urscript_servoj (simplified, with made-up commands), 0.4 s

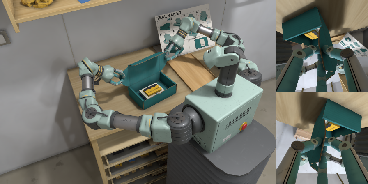R joints 82 44 -66 81 -87 96 15, 551 -152 159, -6 75 -66, -98 7 16, 0, tips 0 -9 146, 6 4 145, -5 5 146. L joints 81 42 -63 75 -91 104 7, 559 161 159, -10 -75 -66, 99 1 -16, 0, tips 0 10 146, 6 -4 145, -5 -4 145. Torso joints 305. Base. Camera -399 680 1061, 61 -40 -68, -58 -81 -5
right: servoj([1.4283, 0.7755, -1.1545, 1.4081, -1.5113, 1.6821, 0.2631])
right: rq_move(255)
right: set_thumb([0.000, -0.009, 0.146])
right: set_index([0.006, 0.004, 0.145])
right: set_middle([-0.005, 0.005, 0.146])
left: servoj([1.4164, 0.7342, -1.1073, 1.3019, -1.5823, 1.8186, 0.1180])
left: rq_move(255)
left: set_thumb([0.000, 0.010, 0.146])
left: set_index([0.006, -0.004, 0.145])
left: set_middle([-0.005, -0.004, 0.145])
set_torso([0.305])
set_base([0.000, 0.000, 0.0000])

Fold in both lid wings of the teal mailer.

right: servoj([1.3465, 0.9097, -1.0736, 1.7998, -1.6574, 1.3449, 0.9471])
right: rq_move(230)
right: set_thumb([0.000, 0.010, 0.135])
right: set_index([-0.014, -0.008, 0.130])
right: set_middle([0.015, -0.010, 0.130])
left: servoj([1.2948, 0.8780, -0.9780, 1.7171, -1.6836, 1.4727, 0.8015])
left: rq_move(232)
left: set_thumb([0.000, -0.009, 0.135])
left: set_index([-0.014, 0.008, 0.130])
left: set_middle([0.016, 0.009, 0.129])
set_base([0.000, 0.000, 0.0001])
